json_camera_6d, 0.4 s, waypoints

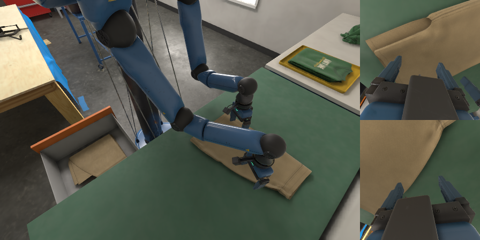R 288 220 671, 4 63 77, 22 75 -63, 94. L 287 27 817, 7 73 68, 24 65 -72, 94. Base. Camera 970, -2 -61 -79
{"right": {"position": [0.288, 0.220, 0.671], "rotation": [0.974, -0.200, 0.108, 0.223, 0.747, -0.626], "gripper": 0.094}, "left": {"position": [0.287, 0.027, 0.817], "rotation": [0.967, -0.217, 0.133, 0.245, 0.652, -0.718], "gripper": 0.094}, "base": [0.000, 0.000, 0.000]}

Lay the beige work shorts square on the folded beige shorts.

{"right": {"position": [0.227, 0.166, 0.751], "rotation": [0.765, -0.515, 0.386, 0.643, 0.598, -0.478], "gripper": 0.094}, "left": {"position": [0.386, 0.059, 0.830], "rotation": [0.764, -0.515, 0.388, 0.645, 0.597, -0.478], "gripper": 0.094}, "base": [0.000, 0.000, 0.000]}
